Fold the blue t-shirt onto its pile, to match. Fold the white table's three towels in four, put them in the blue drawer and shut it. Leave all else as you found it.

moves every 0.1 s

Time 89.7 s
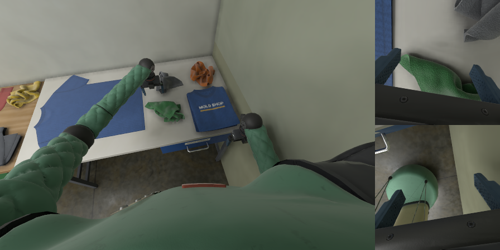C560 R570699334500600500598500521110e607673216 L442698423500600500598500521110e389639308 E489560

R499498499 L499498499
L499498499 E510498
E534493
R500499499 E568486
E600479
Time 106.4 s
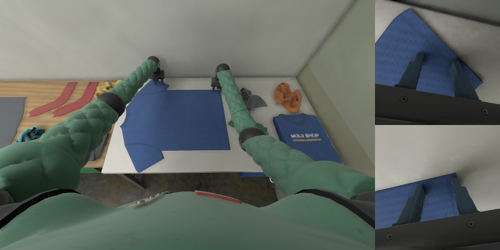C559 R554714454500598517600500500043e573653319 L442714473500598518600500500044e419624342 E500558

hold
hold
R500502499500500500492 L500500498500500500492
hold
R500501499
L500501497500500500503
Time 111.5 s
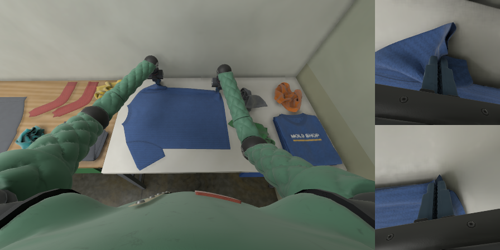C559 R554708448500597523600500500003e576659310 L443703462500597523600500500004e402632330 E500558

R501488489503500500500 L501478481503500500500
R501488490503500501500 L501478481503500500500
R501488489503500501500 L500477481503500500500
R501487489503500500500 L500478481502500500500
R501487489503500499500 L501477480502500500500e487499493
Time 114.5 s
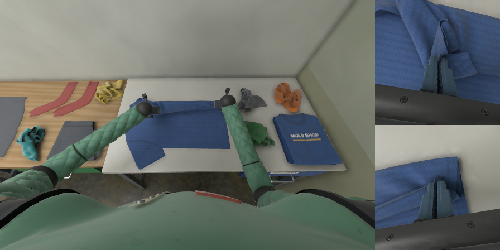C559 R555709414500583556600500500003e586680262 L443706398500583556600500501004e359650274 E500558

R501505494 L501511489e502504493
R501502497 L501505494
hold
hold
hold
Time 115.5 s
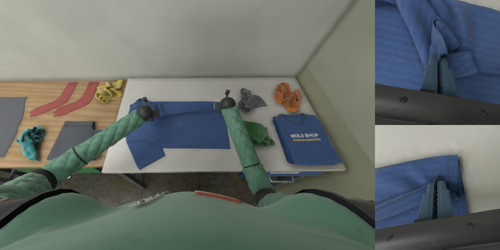C559 R555710413500582557600500500003e587680260 L443709396500582557600500501004e359651271 E500558

L501499499
hold
hold
R501497502502500500500 L500495502501500500500
R501494506503500500500 L500490506503500500500
R501490511505500500500 L499485511505500500500
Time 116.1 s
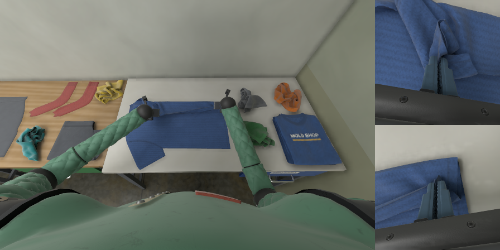C559 R555709415500580560600500501003e587680260 L443706398500580559600500500004e359651271 E500558

R502487515506500500500 L499483514507500501500
R502486517508501500500 L499481516509500501500
R502487516510501500500 L499482516510500500500
R502490511512500500500 L498487512511500500500
R502494506512500500500 L499493506512500500500
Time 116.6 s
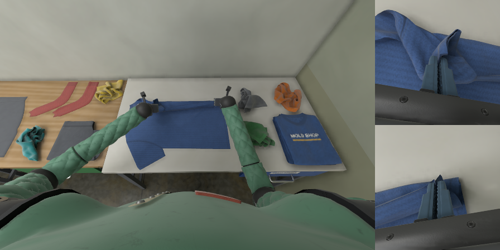C559 R556703422500569572600500500003e586680261 L442699405500569572600500500004e360651271 E500558

R503500500512500500500 L500502499512500500500
R502505496511500500500 L499509495511500500500
R502510492510500500500 L499515492509500500500e507511484
R501510491508500500500 L500516491508500500500e508510485
R501509492505500500500 L501514492506500501500
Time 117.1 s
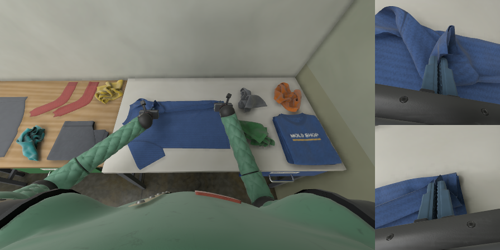C559 R556707420499556583600500500003e584682252 L441706403500556583600500500004e362657262 E500558

R502506494504500500500 L501510493504500501500
L500505496
hold
L500498499
R501499499
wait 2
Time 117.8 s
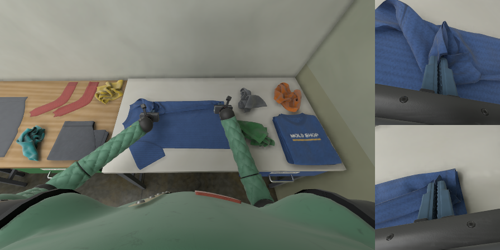C559 R556709419499554584600500500003e584683249 L441708402500554584600500500004e364658258 E500558

R501501498500500500524 L501500498500500500524
R501502497 L501502497
R501502497
R501500498500501499500 L501499498
hold
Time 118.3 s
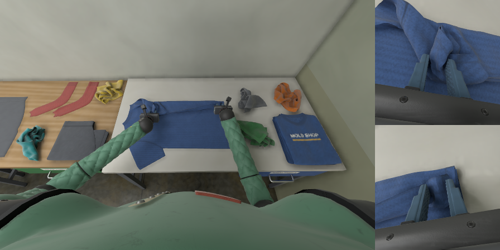C559 R556710418500554584600500500027e583683249 L441709401500554584600500500028e364659258 E500558

R500498499500500500500
hold
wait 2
R501499499
hold
R501499500 L501499500
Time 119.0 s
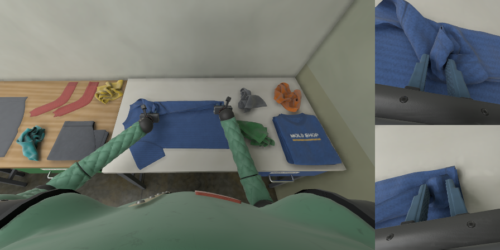C559 R556710418500554584600500500027e583683249 L441709401500554584600500500028e364659258 E500558

hold
hold
hold
R501499493499500500500 L501499492
R501499485499500500504 L501499484499500500504
R501499475499500500500 L501499474498500500500
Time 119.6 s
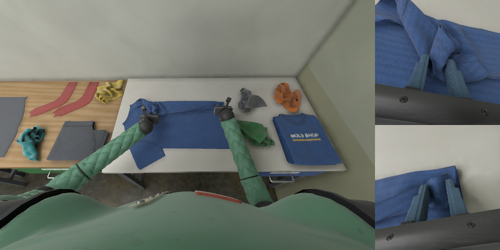C559 R556710416500555583600500500027e583683246 L441709398500555584600500500031e363659255 E500558

R501500469498500500506 L500499469498500500500e491496486
R500499466497500500500 L500499466497500500500e489495485
R501498466496500500500 L499498467496500500504e488494487
R502495467495500501500 L497493468495500500500e485491489
R503490468494500501503 L494488470495500500500e482487491
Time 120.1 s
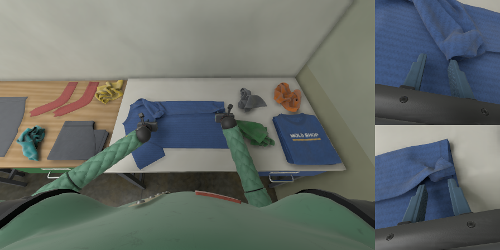C558 R557709400500560580600500500033e586683233 L441708382500560580600500500036e356655247 E500558

R503486471494500500500 L491484473495500500500e480484493
R504484472495500500500 L490482474495500500503e479482494
R504482474495500500500 L489479476495500500500
R504482474495500500503 L488479477495500500500
R505482474495500500500 L488480475494500501500
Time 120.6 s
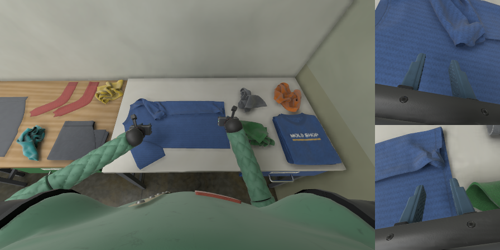C558 R558701385500568574600500500039e591682224 L435699369500567574600500500039e345645243 E500558

R506483474495500500500 L489481474494500500500
R507484473494500500500 L488481474495500500500
R508484472494500500500e514495490 L487482474495500500500e478475495
R509484473495500500500 L487483474495500500500e479474496
R510484473495500500500 L486483474495500500500e479472495
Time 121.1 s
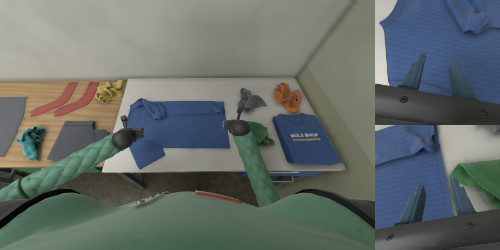C558 R562693372500574567600500500039e598679217 L428690356500574567600500500039e333632239 E500558

R511484474495500500500 L486484473495500501500e479471494
R511484474495500501500 L485484474495500500500
R512484475495500500500 L485484474495500500500
R513484476495500500500 L485484475495500500500
R511487480496500500500 L488488480495500500500
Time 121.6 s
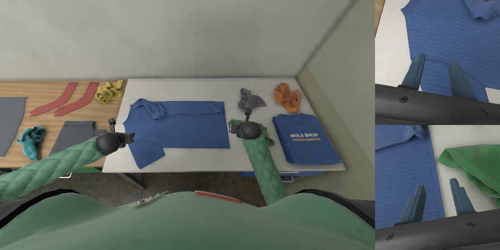C558 R568685359500580560600500500039e605676211 L420682343500580560600500500039e322615235 E500558

R509491486497500500500 L491490486
R505495493498500500500 L496495492
L499498497499500501500
R501499499
hold
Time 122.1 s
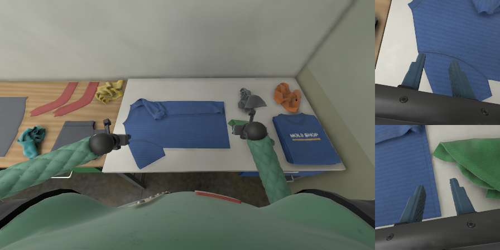C558 R570682355500582557600500500039e607675210 L417680339500582557600500500039e319610234 E500558

L502498499500499500503
L505498504499496499500
L509499510498493498506
L513500517496489498500
L517500522495486497503
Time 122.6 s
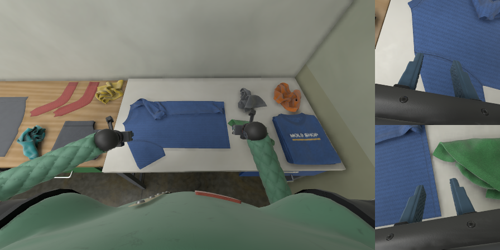C558 R570682355500582557600500500039e607675210 L420681344496584554599498510045e325619237 E500558

L519500523494484497500
L519500523494484497503
L518500522494484496500e535539528
L518501522494484496503
L517501521494484497500
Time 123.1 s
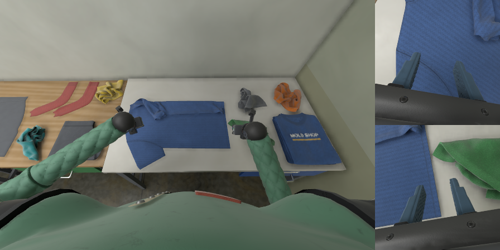C558 R569682355500582557600500500039e607675209 L429681356488590542592494539054e342642250 E500558

L517501521494484497503
L517502520494484497500
L517502520494484497503
L516502519494484496500
L516502519494484496503
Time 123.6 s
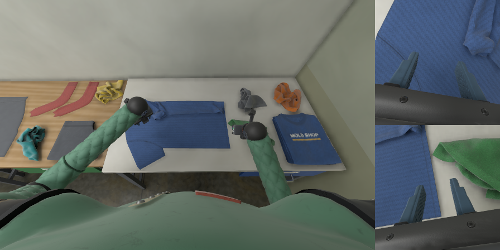C558 R569682355500582557600500500039e606675209 L437683367484595527576495564060e362656262 E500558

L516503518494484497500
L515502518494484497503
L515503518494484497500e535512524
L515503518495484496500
L515505517496484496500
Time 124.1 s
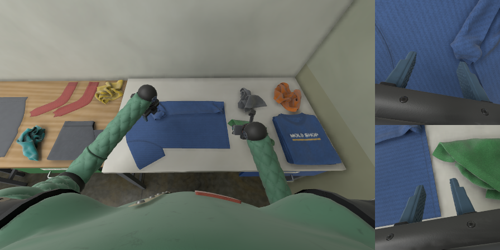C558 R569682354500582557600500500039e606675209 L445686377485598511554499584066e381664274 E500558

L514506517497484495500
L514508517498483495500
L513510517499483495503
L513513516499484495500
L513514516499484495500
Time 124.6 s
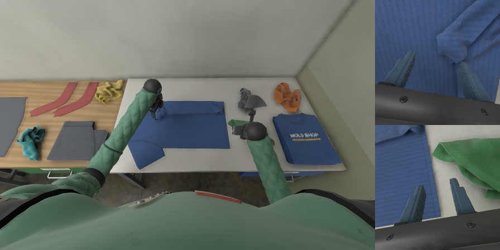C558 R569682354500582557600500500039e606675208 L452691387492600503526499597069e398670279 E500558

L512516516499484495500
L511516515499484495500e525505507
L509514512500487495500
L506509508500491497500
L503505503500495498500
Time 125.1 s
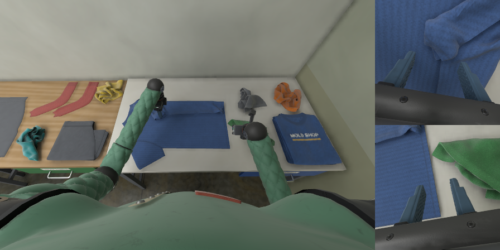C559 R569682354500582557600500500039e606675208 L457699394499600500501500600069e409673281 E500558

hold
hold
hold
hold
L499499500
L499500500
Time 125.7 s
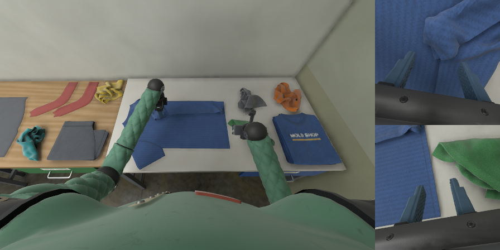C558 R569682354500582557600500500039e606675208 L458700394500600500500500600069e410673281 E500558

L499503500
L499508499
L499512500
L499514500
L499514500
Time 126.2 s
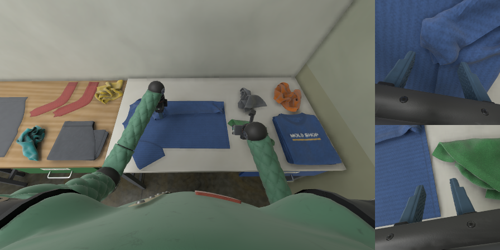C558 R569682354500582557600500500039e606675208 L457705395500600500500500600069e411673280 E500558

L499513500
L499510500
L499506499
hold
hold
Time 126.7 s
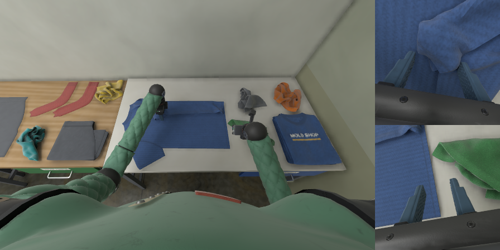C558 R569682354500582557600500500039e606675208 L457710395500600500500500600069e411674279 E500558

hold
hold
hold
L498499499
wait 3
L500499499500500500489
hold
